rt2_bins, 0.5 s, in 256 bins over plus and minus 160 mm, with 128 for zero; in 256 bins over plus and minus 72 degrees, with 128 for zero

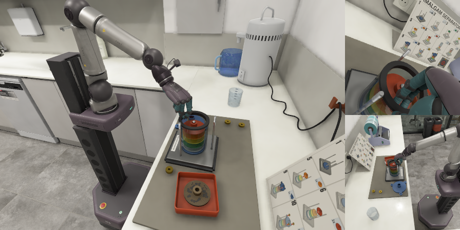R 528 -87 175, 5 -2 -100, 93 -37 6, 7, tips 16 34 124, 24 55 126, 7 56 125, -10 43 56, -22 42 51. Base. Camera 689 -626 567, -29 76 -57, 94 33 -5

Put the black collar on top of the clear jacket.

0 128 128 137 129 128 129 210 126 110 133 130 140 131 129 140 132 128 128 128 128 128 128 128 128 128
